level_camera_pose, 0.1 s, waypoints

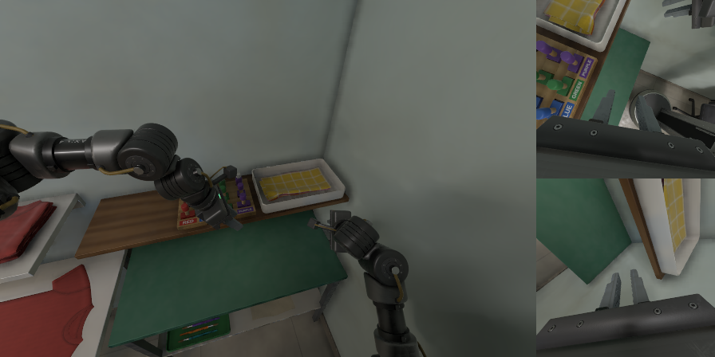R 206 561 399, 4 74 67, 4 -67 74, 18. L -92 463 352, 42 89 19, 42 0 -91, 38. Base. Head 0 41. Camera 1645, 0 66 75, 100 0 0
R551640350504574567504433574018 L477616338542589519542500409038 B500500500 E500500

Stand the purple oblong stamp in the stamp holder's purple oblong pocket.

done
